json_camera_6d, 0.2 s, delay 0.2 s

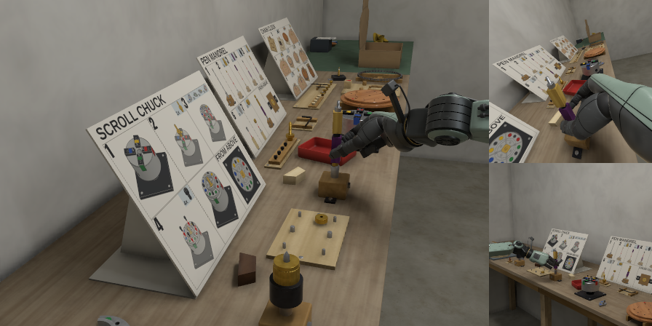R 203 -32 1007, -76 44 48, 34 -36 87, 16, tips 19 31 148, 20 81 150, 8 52 88, -13 48 79. Base. Camera 468, -2 -92 -38
{"arm": {"position": [0.203, -0.032, 1.007], "rotation": [-0.558, -0.821, -0.125, 0.340, -0.363, 0.868], "gripper": 0.016, "thumb": [0.019, 0.031, 0.148], "index": [0.020, 0.081, 0.150], "middle": [0.008, 0.052, 0.088], "ring": [-0.013, 0.048, 0.079]}, "base": [0.000, 0.000, 0.000]}

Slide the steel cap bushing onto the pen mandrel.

{"arm": {"position": [0.206, -0.052, 0.998], "rotation": [-0.566, -0.811, -0.148, 0.296, -0.368, 0.882], "gripper": 0.020, "thumb": [0.019, 0.028, 0.148], "index": [0.019, 0.083, 0.150], "middle": [0.008, 0.052, 0.090], "ring": [-0.013, 0.048, 0.080]}, "base": [0.000, 0.000, 0.000]}
